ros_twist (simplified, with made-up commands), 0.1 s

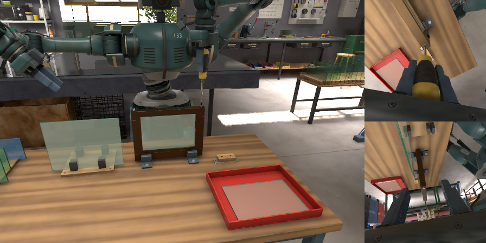R 391 -377 1077, -9 65 -76, -99 -14 0, 53. L 392 105 1120, 1 0 -100, -70 71 -1, 29. Base. Camera 1179 -112 1279, -90 17 -41, 18 98 1

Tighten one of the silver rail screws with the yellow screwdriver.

right_twist: {linear: {x: 0.000, y: 0.000, z: 0.000}, angular: {x: 0.00, y: 0.00, z: 0.00}}
right_gripper: {position: 0.053}
left_twist: {linear: {x: -0.006, y: -0.008, z: 0.000}, angular: {x: -0.01, y: -0.01, z: -2.17}}
left_gripper: {position: 0.001}
cmd_vel: {linear: {x: 0.000, y: 0.000}, angular: {z: 0.00}}
